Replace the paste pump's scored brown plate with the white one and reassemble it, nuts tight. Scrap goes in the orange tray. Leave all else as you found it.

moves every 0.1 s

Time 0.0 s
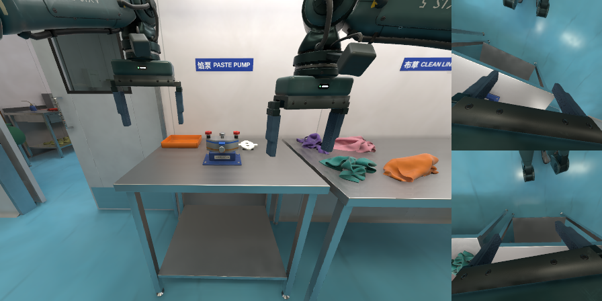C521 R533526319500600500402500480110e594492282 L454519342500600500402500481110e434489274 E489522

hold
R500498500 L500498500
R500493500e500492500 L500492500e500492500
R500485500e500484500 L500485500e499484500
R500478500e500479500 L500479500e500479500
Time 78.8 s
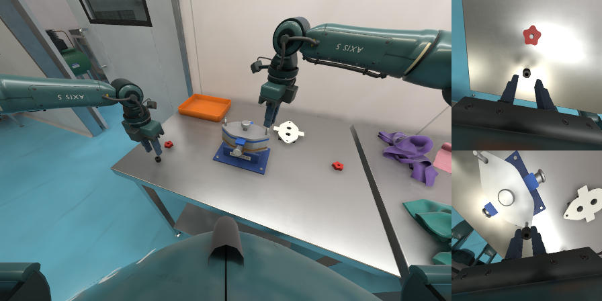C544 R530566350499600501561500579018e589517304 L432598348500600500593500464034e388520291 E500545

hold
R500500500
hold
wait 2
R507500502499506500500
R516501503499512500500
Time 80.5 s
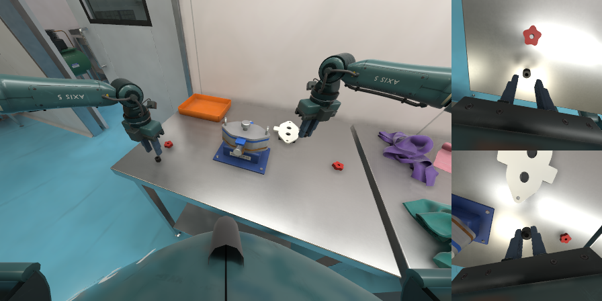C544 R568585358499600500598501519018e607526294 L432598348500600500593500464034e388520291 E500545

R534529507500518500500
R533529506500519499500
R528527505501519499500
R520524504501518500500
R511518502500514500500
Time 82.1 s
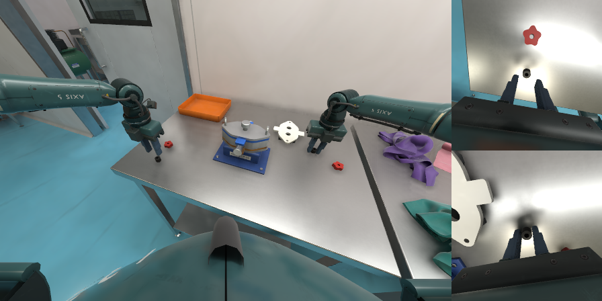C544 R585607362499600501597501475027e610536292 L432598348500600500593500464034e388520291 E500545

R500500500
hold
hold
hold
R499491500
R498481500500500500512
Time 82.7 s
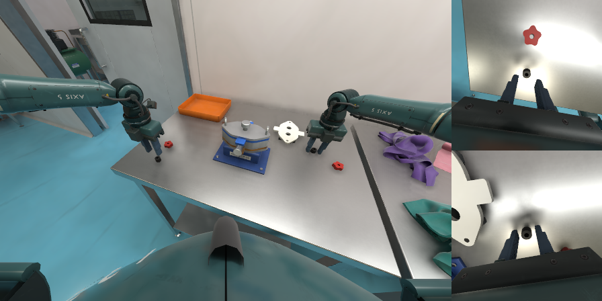C544 R585606361499600501597501475034e610536292 L432598348500600500593500464034e388520291 E500545

R490471500500501500500
R480466499500502500500e496482502
R470464499500502500500
R463465498500502500500
R460466498
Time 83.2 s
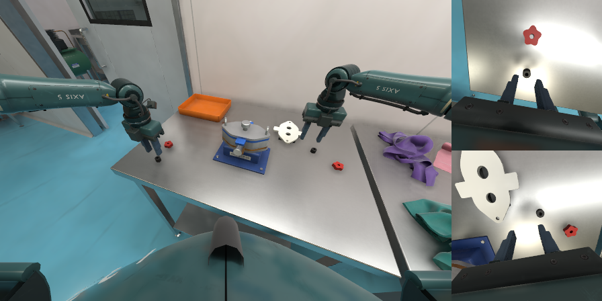C544 R573588361499600501596501473046e607527294 L432598348500600500593500464034e388520291 E500545

R461466498500502500500
R460465498
R460466498499502500500
R458469498499502500500
R456473498500502500500
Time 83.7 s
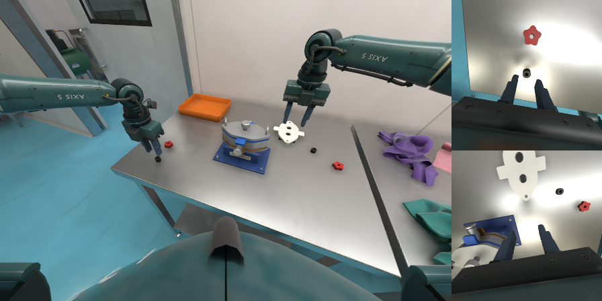C544 R551570359500600501595500469046e597519300 L432598348500600500593500464034e388520291 E500545

R452480497
R450486497500502500500
R449489497e466489513
R450490497500502501500e465490512
R455493497e467493510
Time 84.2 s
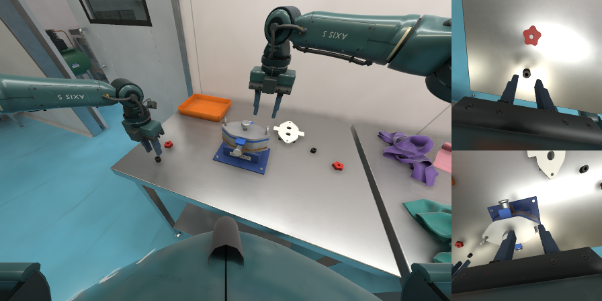C544 R524562357500600501594500466046e580513306 L432598348500600500593500464034e388520291 E500545

R464497498500502500500
R477503499
R488507499
R496507500
hold
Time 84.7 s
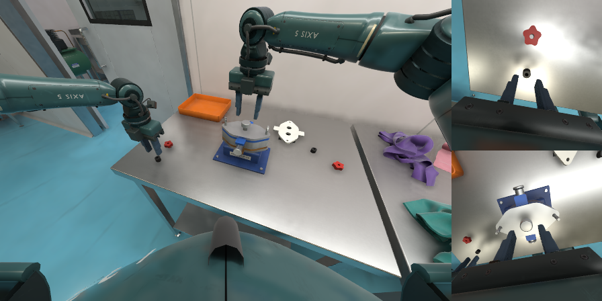C544 R513563356500600501593500464046e571513309 L432598348500600500593500464034e388520291 E500545

hold
hold
R501508500
R501516500
R500521500499499501500
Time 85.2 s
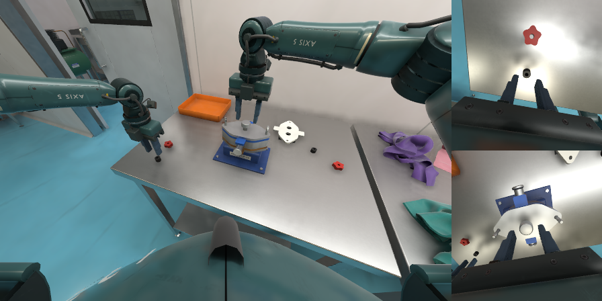C544 R513567357500600501594500465046e572515309 L432598348500600500593500464034e388520291 E500545

R500521500
R500517500
R500511500
R500505500
hold
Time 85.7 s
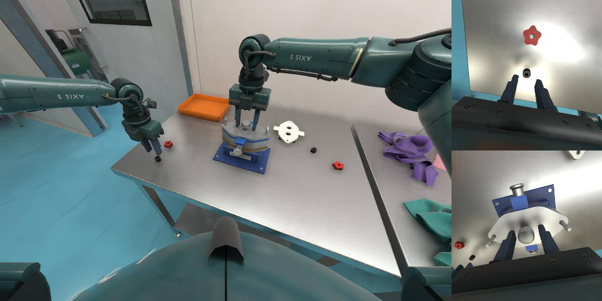C544 R513574357499600500594501465046e572518310 L432598348500600500593500464034e388520291 E500545

hold
R500500500500500500460
R500500500500500500460
R500500500500500500460
hold
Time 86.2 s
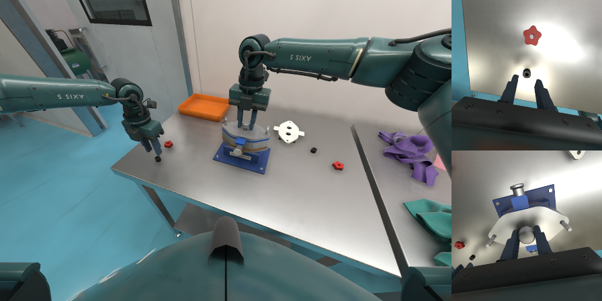C544 R513574357499600500594501465030e573518310 L432598348500600500593500464034e388520291 E500545

R501499499
R501494500
R500488500
R500476500
R500468500
R500466500
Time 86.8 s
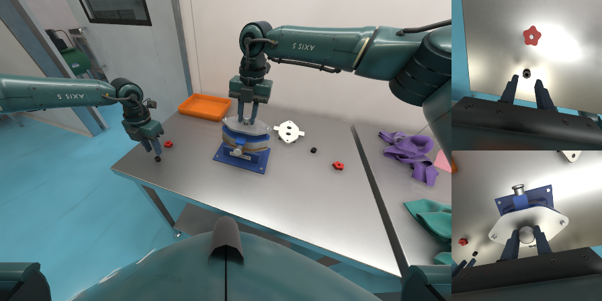C544 R513567357499600500594500465030e572515309 L432598348500600500593500464034e388520291 E500545

R500474500
R500485500 L500500500
R500494500
hold
hold
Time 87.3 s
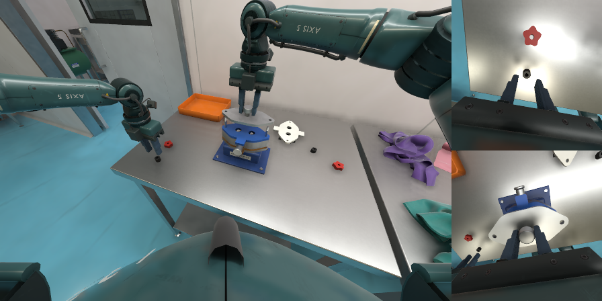C544 R513560357499600500594501465029e571512309 L432598348500600500593500464034e388520291 E500545

R510497498 L509495499500500500512e505494503
R522498496 L519489499e510490506
R538498494 L532482498
R548498491 L542478497
R553497490 L546475496
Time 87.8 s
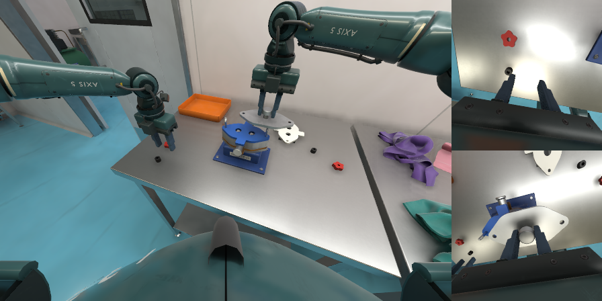C544 R531561354499600500594501465029e584513304 L447590347500600500593500464046e394516295 E500545

R555498490 L547474496
R556498490 L548474497
R554499490 L547475497e534484512
R551503491 L547474497
R546509492e527507477 L548474497
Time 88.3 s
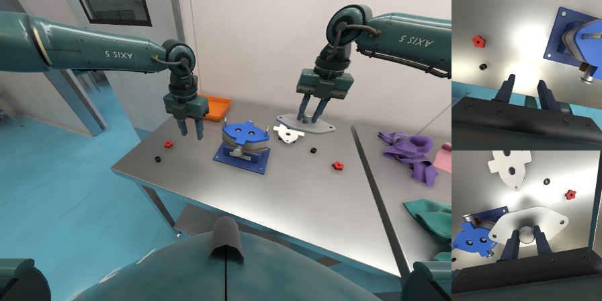C544 R559563349499600500594501465029e605517292 L472576346500600500593500464046e411508302 E500545

R531523494e520510483 L548477497
R516535496e513514491 L549479496
R506546498500500499500e507519499 L550482497
R501550499e503517502 L550484497
R499549499 L545488497
